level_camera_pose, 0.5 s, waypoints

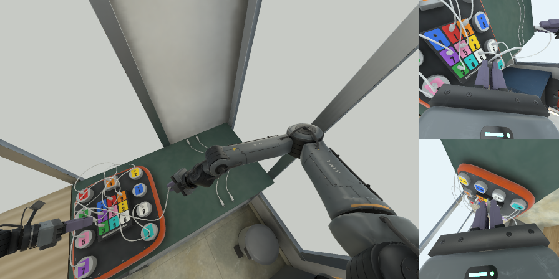R -165 616 183, -68 73 4, 56 55 -63, 10. L -465 616 51, 60 71 35, 80 -56 -23, 10. Base. Camera 1670, 0 82 57, 100 0 0
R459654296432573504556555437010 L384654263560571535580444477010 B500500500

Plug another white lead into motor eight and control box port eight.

R440656262439576479542509410000 L382656265531572562593490465000
